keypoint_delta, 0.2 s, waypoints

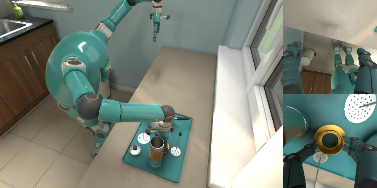R 101 752 458, 0 100 1, -19 -1 98, 54, tips 0 -36 145, 12 36 147, -12 35 147. L 97 458 1106, 0 100 0, -15 0 -99, 126, tips 0 75 145, 12 -74 147, -12 -74 147. Base. Camera 792, 0 67 74, 100 0 0

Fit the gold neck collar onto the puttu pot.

R500471503498500515504500485t500512498i500490499m500490499 L500500500 B500500500
